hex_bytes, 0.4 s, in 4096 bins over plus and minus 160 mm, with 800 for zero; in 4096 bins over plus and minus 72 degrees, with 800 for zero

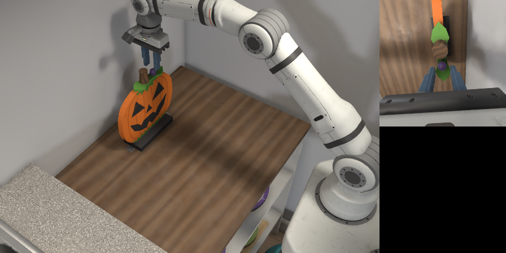R -117 894 1111, 0 100 0, -82 0 57, 30. Base. Camera 1168, 0 73 68, 100 0 0

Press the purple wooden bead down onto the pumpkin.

8AB5645E2800800800B99800800800
